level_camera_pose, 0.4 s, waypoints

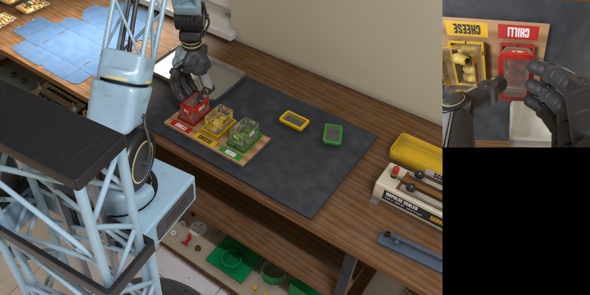R -89 1007 1265, 0 100 0, -80 0 60, 27, tips 0 -26 175, 30 24 178, 0 24 178, -30 24 178. Base. Camera 1119, 0 70 71, 100 0 0
R478752566500600500420500560027t500500500i500500500m500500500r500500500 B500500500

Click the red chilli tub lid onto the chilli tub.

R478754566500600500420500560024t500504499i500499500m500499500r500499500
